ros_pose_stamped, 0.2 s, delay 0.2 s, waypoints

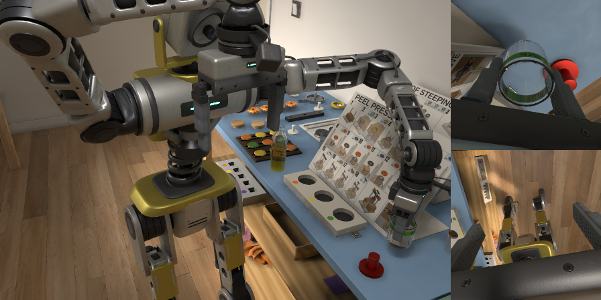R 392 -93 463, 0 0 -100, 0 -100 0, 110. L 424 366 92, 1 0 -100, 36 -93 0, 56. Base. Camera 809 -375 716, -74 46 -49, 52 85 0
right_pose: {position: {x: 0.3923, y: -0.0933, z: 0.4627}, orientation: {x: -1.000, y: 0.000, z: 0.000, w: 0.000}}
right_gripper: {position: 0.1100}
left_pose: {position: {x: 0.4239, y: 0.3655, z: 0.0917}, orientation: {x: 0.983, y: 0.181, z: 0.005, w: 0.001}}
left_gripper: {position: 0.0563}
base: {forward: 0.0000, left: 0.0000, turn_left: 0.000}

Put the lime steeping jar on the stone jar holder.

right_pose: {position: {x: 0.3923, y: -0.0934, z: 0.4626}, orientation: {x: -1.000, y: 0.000, z: 0.000, w: 0.000}}
left_pose: {position: {x: 0.3716, y: 0.3611, z: 0.0984}, orientation: {x: 0.983, y: 0.182, z: 0.000, w: -0.002}}
left_gripper: {position: 0.0470}
